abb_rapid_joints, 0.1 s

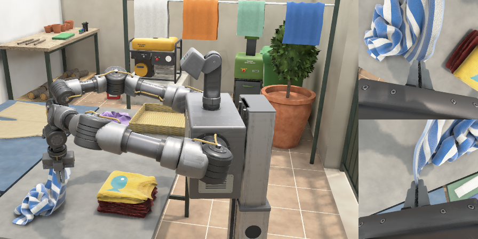R joints 105 17 -114 56 -71 19 -27, 704 -239 165, 18 6 -98, 36 93 12, 3. L joints 103 -6 -107 58 -71 23 76, 616 -25 152, 4 -16 -99, -99 -16 -1, 3. Torso joints 687. Base. Camera 215 1282 923, -4 -93 -37, -100 3 1
T_ROB_R: MoveAbsJ [105.2,17.2,-113.9,56.2,-71.2,18.9,-27.0], vmax, fine, tool0;
T_ROB_R: g_MoveTo 3.1;
T_ROB_L: MoveAbsJ [103.2,-5.5,-106.9,57.6,-71.5,23.0,75.6], vmax, fine, tool0;
T_ROB_L: g_MoveTo 3.1;
Set_torso [687.5];
Set_base [0.0,0.0,0.0];

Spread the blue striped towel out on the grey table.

T_ROB_R: MoveAbsJ [109.0,19.4,-112.4,61.1,-72.4,19.3,-15.9], vmax, fine, tool0;
T_ROB_R: g_MoveTo 0.0;
T_ROB_L: MoveAbsJ [107.4,-3.5,-106.5,60.3,-71.5,24.9,76.0], vmax, fine, tool0;
T_ROB_L: g_MoveTo 5.9;
Set_torso [686.2];
Set_base [0.1,0.0,0.0];
